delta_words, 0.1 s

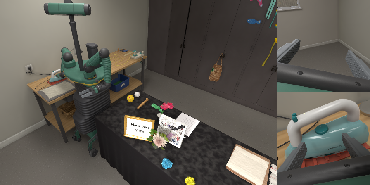R -1081 1113 2010, -57 42 71, 78 0 63, 85. L -513 883 1222, -84 11 -54, -48 31 82, 110. Base. Camera 1266, 1 57 82, 100 -1 0

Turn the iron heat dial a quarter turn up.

R right 22 up 2 near 22 tipnear 3 ccw 2 tipright 3 L right 0 tipaway 0 B500500500
